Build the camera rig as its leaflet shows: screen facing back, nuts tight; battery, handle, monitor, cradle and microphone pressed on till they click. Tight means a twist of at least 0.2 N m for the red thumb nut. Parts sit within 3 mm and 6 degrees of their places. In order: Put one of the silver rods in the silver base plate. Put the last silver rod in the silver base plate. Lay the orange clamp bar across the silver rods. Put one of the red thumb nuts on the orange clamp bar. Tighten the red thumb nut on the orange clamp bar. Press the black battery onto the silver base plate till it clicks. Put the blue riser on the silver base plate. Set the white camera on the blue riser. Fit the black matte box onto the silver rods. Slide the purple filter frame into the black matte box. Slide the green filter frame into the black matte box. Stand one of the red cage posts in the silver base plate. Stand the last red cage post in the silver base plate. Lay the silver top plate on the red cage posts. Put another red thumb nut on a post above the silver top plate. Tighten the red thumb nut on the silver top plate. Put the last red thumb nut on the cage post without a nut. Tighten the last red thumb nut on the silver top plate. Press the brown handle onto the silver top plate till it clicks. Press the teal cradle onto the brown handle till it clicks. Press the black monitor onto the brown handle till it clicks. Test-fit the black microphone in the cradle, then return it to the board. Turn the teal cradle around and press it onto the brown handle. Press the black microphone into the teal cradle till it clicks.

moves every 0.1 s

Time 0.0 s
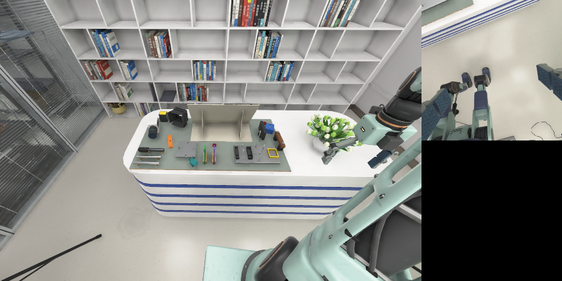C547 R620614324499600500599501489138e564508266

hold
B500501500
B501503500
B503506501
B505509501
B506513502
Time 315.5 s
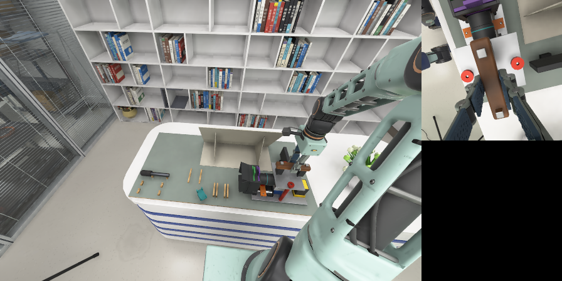C547 R591641341500600500511500599027e566513279

R500505500
R500506500
R500506500
R500505500
R500505500
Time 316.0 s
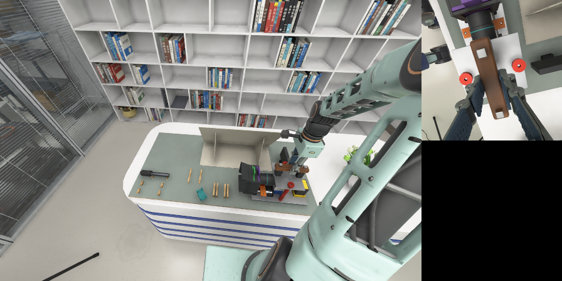C547 R591644341500600500511500599027e567514281

R500505500
R500505500
R500505500
R500506500
R500506500
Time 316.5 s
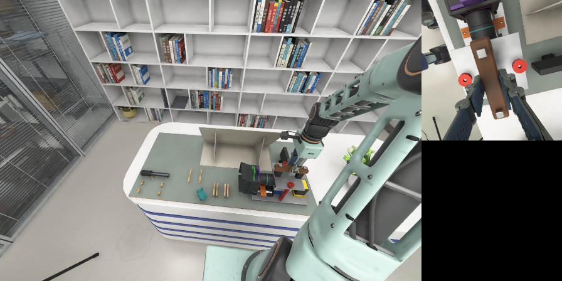C546 R591646341500600500511500599027e568515283

hold
hold
R500502500
R500499500
R500498500
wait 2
R500498500500500500515
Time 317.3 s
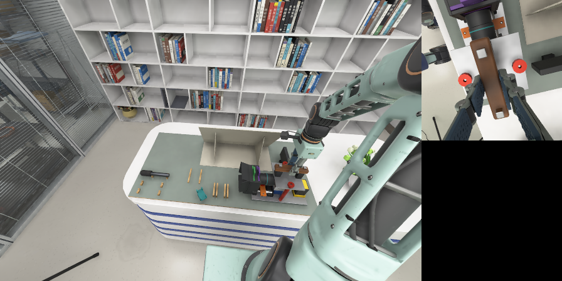C547 R591645341500600500511500599027e568515282

R500498500500500500511
hold
hold
R500496500
R500487499
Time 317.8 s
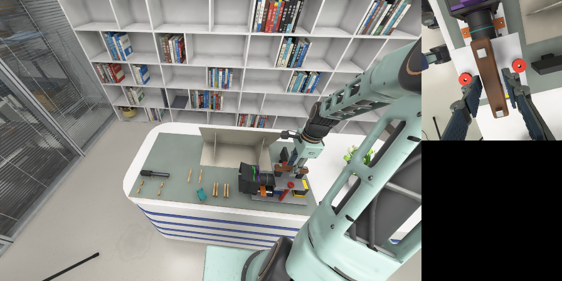C547 R591644341500600500511500599038e568514281

R499475499500501500500
R498466500500504500500
R488464500500509500503
R471471498500515500500
R456482496500517500503
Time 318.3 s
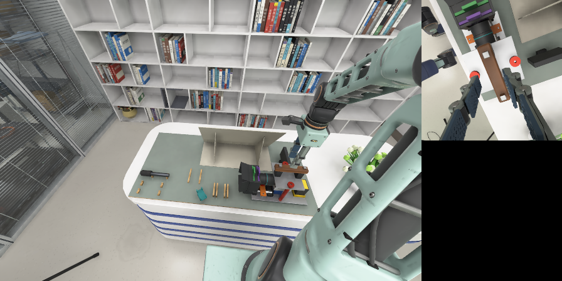C547 R585628341501600501524499597041e558509273

R449496496500514501500
R448507496499512501500
R448512496499510501500
R447515496500510501500
R449516496500510501500
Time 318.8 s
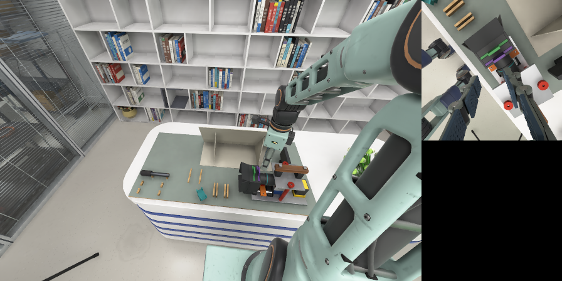C547 R556631338501600500546500589042e549507270

R450516496500510501503
R450516496500511501500
R450516496500511501503
R449517496500511501500
R449518496500511500500
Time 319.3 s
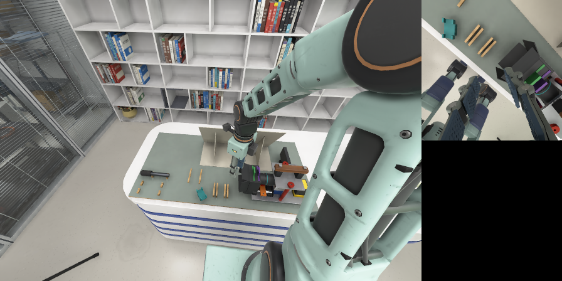C547 R529640336501600499563500577046e544508277

R450520496500511500500
R452522496500511501503
R453527497501511501500
R459532497501512501500
R464538497500513501500
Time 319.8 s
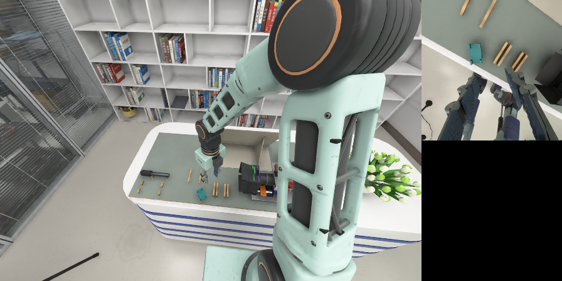C546 R503654334501600499578499562049e533515291

R471542498500514501500
R480543499501513501500
R488539499501511501503
R495529499501508501500
R499516500501505501500
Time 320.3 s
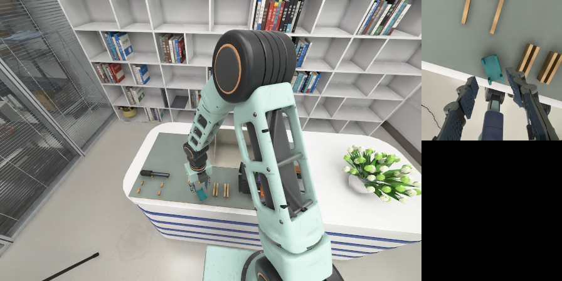C547 R494675333501600499590499544052e518527304

R500506500
R500501500
hold
hold
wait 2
R501505501500497500500
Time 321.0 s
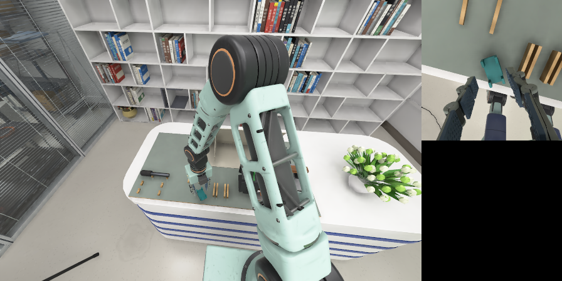C547 R493677334500600500591500542052e518528305

R502511502500495500500
R502516502
R501518500500498500500
R500519500500499500500
R500518500
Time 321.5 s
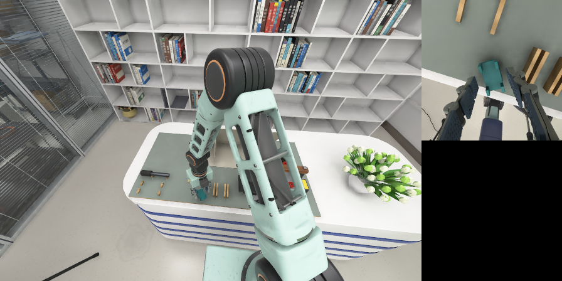C546 R494685334500600500588500547052e515534310

R500516500
R500513500
hold
R501502500
hold
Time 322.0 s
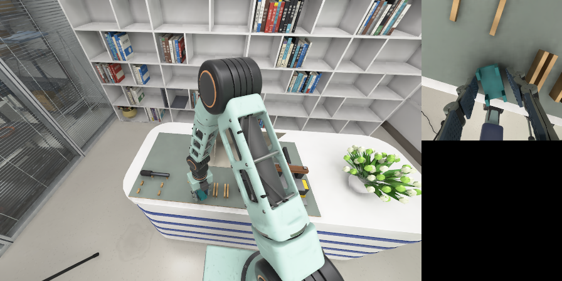C547 R494690334500600500588500547052e512538312

R500500500500500500469
hold
hold
hold
hold
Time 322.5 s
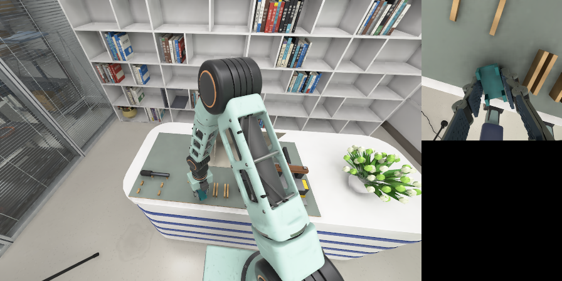C547 R494690334500600500588500547034e512538312

hold
hold
hold
R500490500500499500500
R501478500500497500500
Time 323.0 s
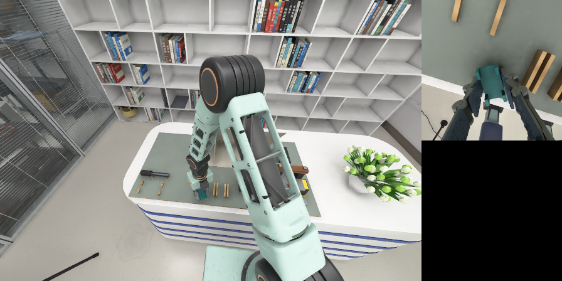C547 R494687334500600500588500548033e513536311

R505465500500493500500
R509457501500488500500
R518454502499486500500
R526455503499485500500
R534459504499485500500
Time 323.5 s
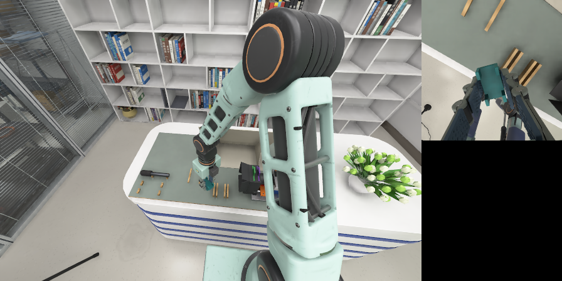C547 R503664335500600500574500567033e529521300

R539463504499486500500
R544468504499487500500
R547472505500488499500
R548476505500489499500
R549477505499488500500
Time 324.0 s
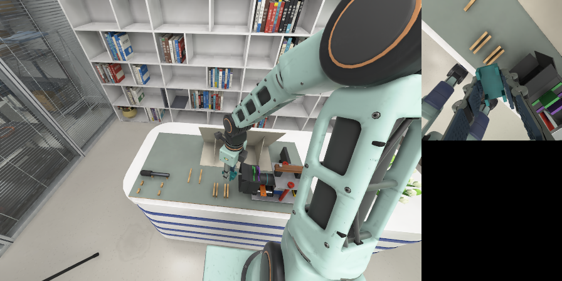C546 R528648337500600500556500583033e546512285

R551478505499488500500
R550480505500488499500
R550480506500489499500
R549480505500491499500
R552480505500490499500
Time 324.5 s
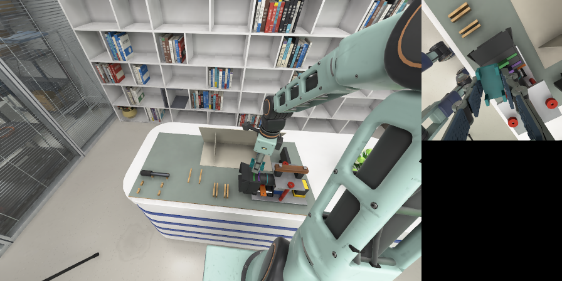C547 R555637340499600500538500593033e554509275

R551482505500490499500
R550485506500488499500
R544491505500487499500
R533498503500486499500
R520505502500488500500
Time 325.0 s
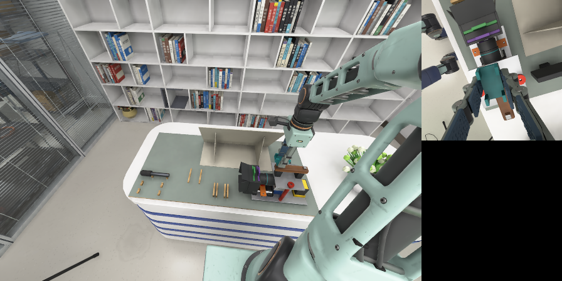C546 R577632342499600500515500599033e561510273

R508505501500493499500
hold
hold
R500500500500500500500
hold
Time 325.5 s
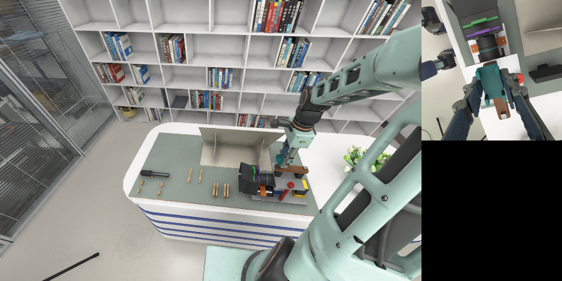C547 R579633342500600500511500599033e563510274

R500503500
R500505500
R500506500
R500505500
R499505500
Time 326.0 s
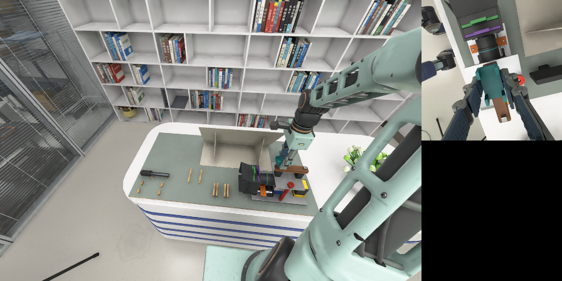C547 R579635342500600500511500599033e564511275

R499506500
R500506500
R500506500
R500505500
R500505500
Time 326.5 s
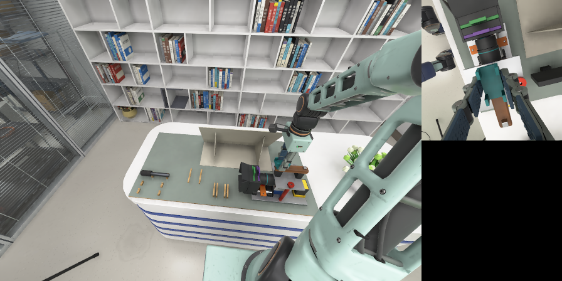C546 R578638342500600500511500599033e565512277

R500506500
hold
R500506500
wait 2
R500502500
R500499500
R500498500
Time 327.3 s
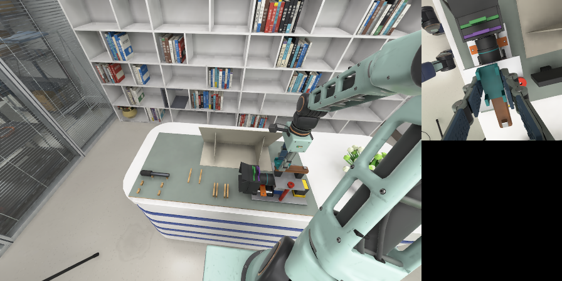C547 R578638342500600500511500599033e565512277

hold
hold
R500500500
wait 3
R500500500500500500514
R500500500500500500511
hold
hold
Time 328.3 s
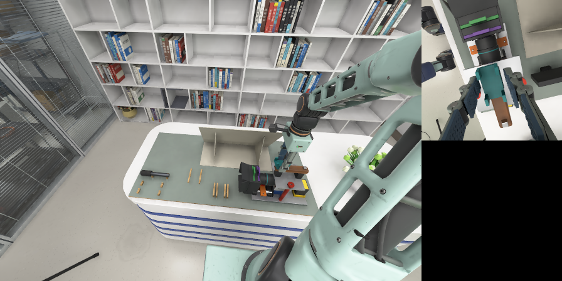C547 R578638342500600500511500599044e565512277

R500496500
R500488500
R500478500
R500468500
R503467503500504500500
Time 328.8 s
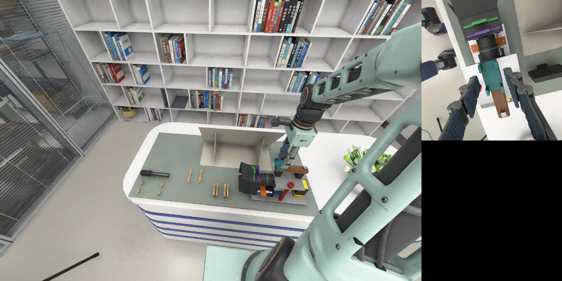C547 R578629342500600500511500599044e561509272

R510473513500513500500
R519485524499519501500
R527494534499521501500
R531499540500522500500
R532501542500523499500
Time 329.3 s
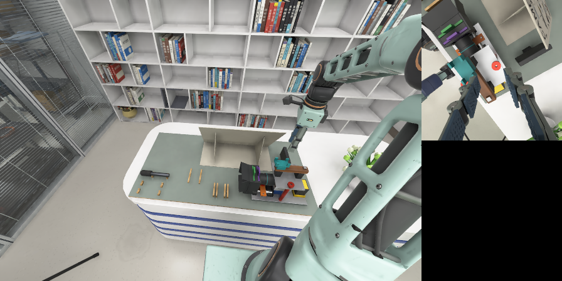C546 R590621357499600500543501590044e567514281

R532501541500524499497
R533501543501525499500
R531506541501525500500
R529516538501529499500
R523529530501530499500
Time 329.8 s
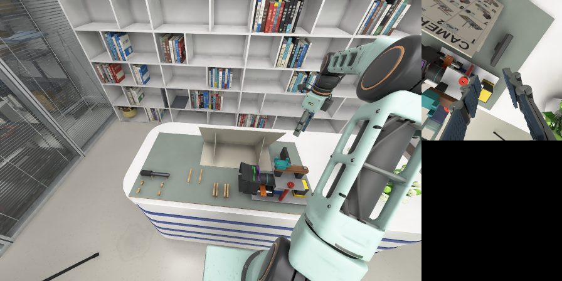C546 R607624379499600499581501559041e577530301

R512541517501528499500
R505550507501527499500
R502553502501526499500
R500553500501525499500
R500550499501523499500
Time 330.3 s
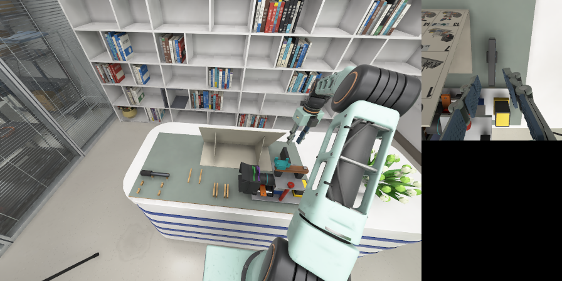C547 R610650384500600499599501512041e578543312

R499543499501519500500
R500531500501514500500
R500518500501508500500
R500507500500503500500
R500502500500501500500
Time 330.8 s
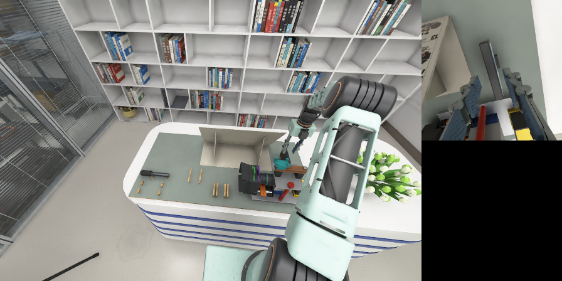C546 R610664383499600499599501489041e579549316

hold
hold
R500507499
R501515499
R501521500
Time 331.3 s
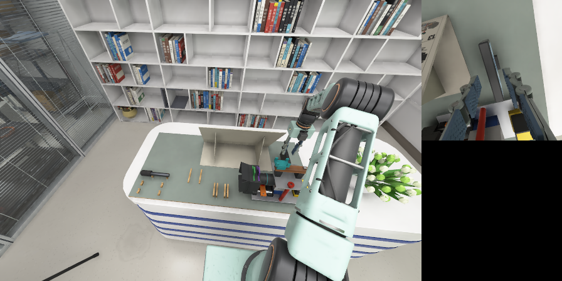C546 R610668383499600500599501489041e579550317

R500521501
R499520500
R500516500
R500509500
hold
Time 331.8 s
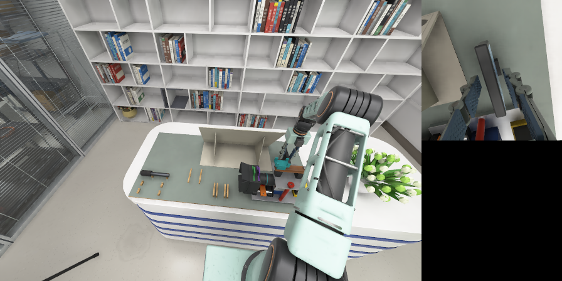C547 R610677383499600499599501489041e581556319

hold
R500500500500500500466
hold
hold
hold
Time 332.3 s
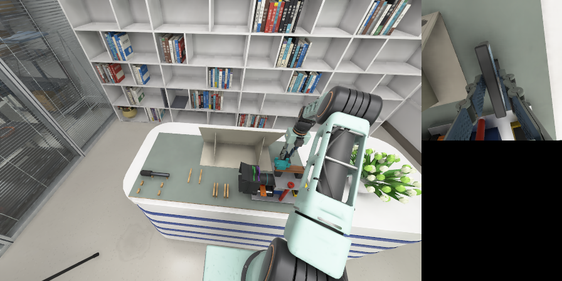C547 R610677383499600500599500489019e581556319

hold
hold
hold
hold
R500491500
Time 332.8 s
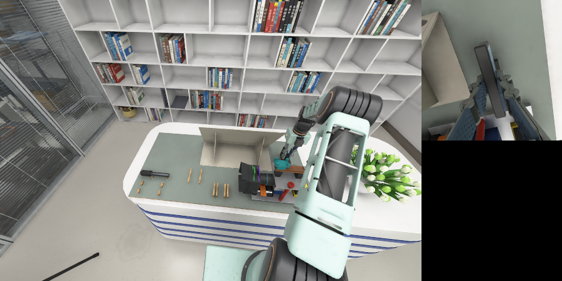C547 R610677383499600499599501489017e581556319

R500481500
R501467501
R500457500
R500451500
R500451499
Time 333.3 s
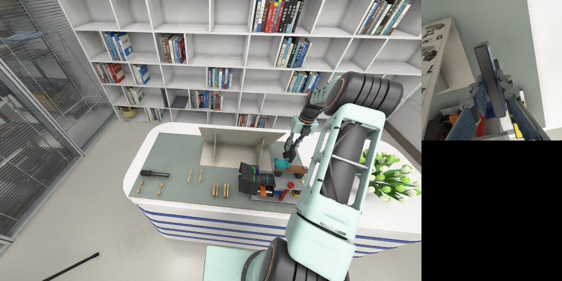C547 R611656383500600500599500489017e578546314

R500449499
R500450497
R499449493
R498451488
R497454481
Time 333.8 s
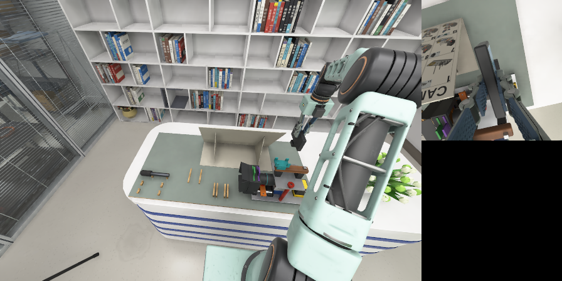C547 R610629379500600500599500489017e574533306

R496460474
R495468464
R493478456
R492489452
R493497451
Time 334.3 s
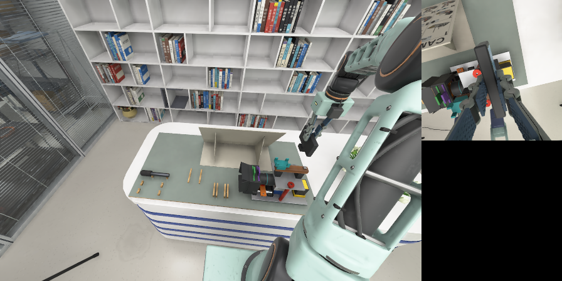C547 R606617358500600501599500489017e567517288

R493501453
R494503457499500501500
R495505469
R497506480
R498503492
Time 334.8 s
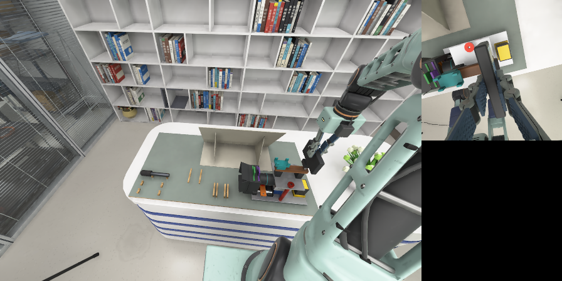C546 R603619340499600500599501489017e561510275

hold
hold
hold
R500500500
R500502500
R500504500
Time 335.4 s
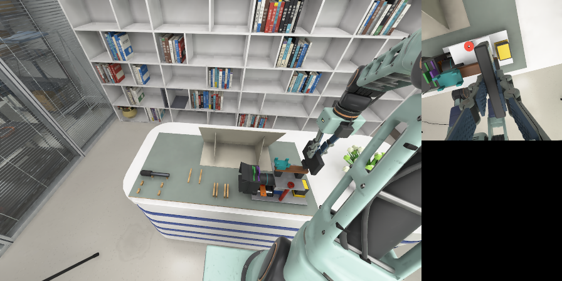C547 R603619340499600500599501489017e561510275

R500505500
R500506500
R500506500
R500505500
R500504500
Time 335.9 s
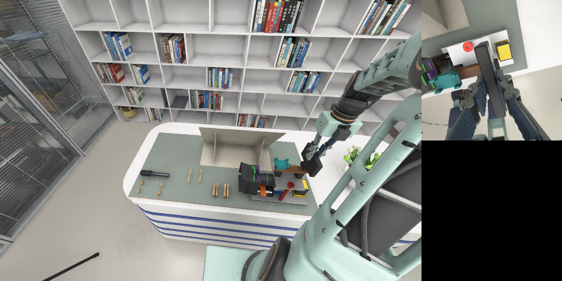C546 R603623340499600500599501489017e562511276

R500506500
R500506500
R500505500
R500505500
R500505501
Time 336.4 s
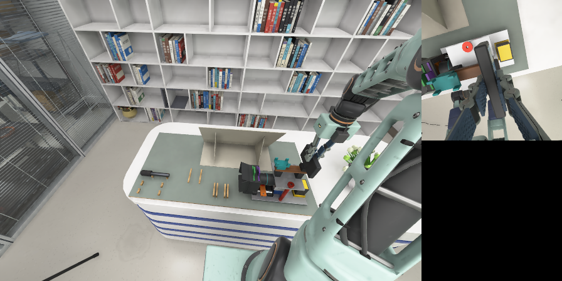C546 R603625340499600500599501489017e563511277

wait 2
R500502501
R500498501
hold
R500497501
hold
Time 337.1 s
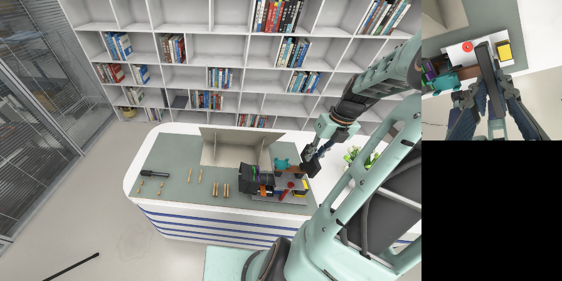C547 R603624340499600500599501489017e562511277

hold
R500499500
hold
R500496500
R500491500
